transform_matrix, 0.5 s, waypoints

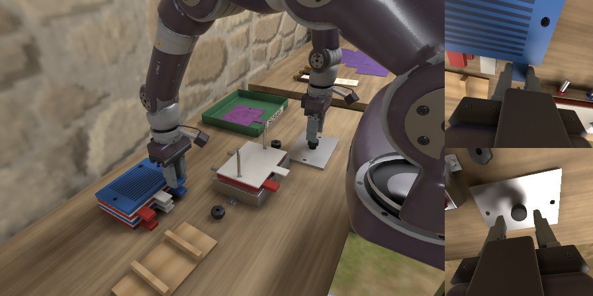R 294 -257 886, -1 0 -100, 1 -100 0, 50. L 521 114 883, -1 0 -100, 1 -100 0, 25. Base. Camera 109 478 1324, 49 -67 -56, -83 -55 -6
right matrix: 1.000 0.009 -0.007 0.294 0.009 -1.000 0.000 -0.257 -0.007 0.000 -1.000 0.886; gripper: 0.050
left matrix: 1.000 0.011 -0.012 0.521 0.011 -1.000 0.001 0.114 -0.012 -0.001 -1.000 0.883; gripper: 0.025
base: 0.000 0.000 0.000

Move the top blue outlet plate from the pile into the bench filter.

right matrix: 1.000 0.009 -0.008 0.294 0.009 -1.000 0.000 -0.257 -0.008 0.000 -1.000 0.886
left matrix: 1.000 0.011 -0.013 0.522 0.012 -1.000 0.001 0.113 -0.013 -0.001 -1.000 0.928; gripper: 0.001
